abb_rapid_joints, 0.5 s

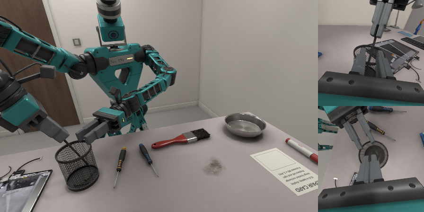R joints -25 128 1 78 -22 78 -101, 430 -436 159, 2 45 -89, 100 -9 -2, 5. L joints 72 -19 -93 61 -28 -5 -78, 425 -381 120, 23 -97 -8, -97 -23 0, 26. Torso joints 140. Camera 846 -504 369, -64 65 -41, 73 68 -7
T_ROB_R: MoveAbsJ [-25.3,127.7,0.7,77.5,-21.8,78.1,-101.5], vmax, fine, tool0;
T_ROB_R: g_MoveTo 4.6;
T_ROB_L: MoveAbsJ [72.1,-19.3,-93.3,61.3,-27.8,-5.3,-77.7], vmax, fine, tool0;
T_ROB_L: g_MoveTo 25.7;
Set_torso [139.9];

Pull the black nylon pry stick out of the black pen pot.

T_ROB_R: MoveAbsJ [-25.9,135.0,3.0,82.0,-33.5,74.1,-102.9], vmax, fine, tool0;
T_ROB_R: g_MoveTo 0.0;
T_ROB_L: MoveAbsJ [72.4,-19.3,-93.6,61.1,-27.5,-5.2,-77.6], vmax, fine, tool0;
Set_torso [139.0];
